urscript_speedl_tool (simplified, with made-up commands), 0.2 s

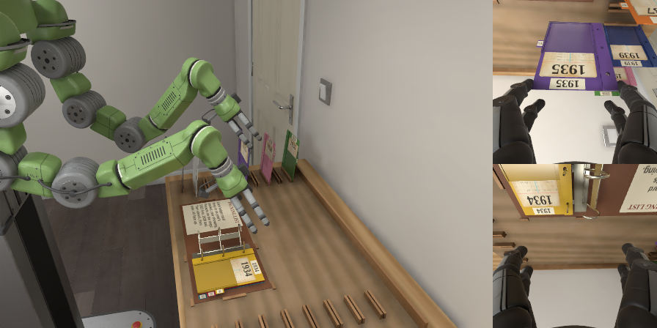R 7 558 806, 47 88 12, -25 0 97, 126, tips 18 -79 144, 18 79 144, -18 79 144, -18 -79 144. L 1 441 1061, 57 80 15, -25 -1 97, 121, tips 19 69 147, 18 -69 146, -18 -58 148, -18 59 148. Base. Camera 719, -1 46 89, 100 1 0

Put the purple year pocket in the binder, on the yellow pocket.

right: speedl(in_tool([-0.108, 0.089, 0.025, 0.01, -0.70, 0.00]), a=5)
right: rq_move(0)
right: set_thumb([0.000, 0.000, 0.000])
right: set_index([0.000, 0.000, 0.000])
right: set_middle([0.000, 0.000, 0.000])
right: set_ring([0.000, 0.000, 0.000])
left: speedl(in_tool([-0.148, -0.124, -0.029, -0.01, -0.02, -0.01]), a=5)
left: rq_move(39)
left: set_thumb([0.000, 0.000, 0.000])
left: set_index([0.000, 0.000, 0.000])
left: set_middle([0.000, 0.000, 0.000])
left: set_ring([0.000, 0.000, 0.000])
set_base([0.000, 0.000, 0.00])
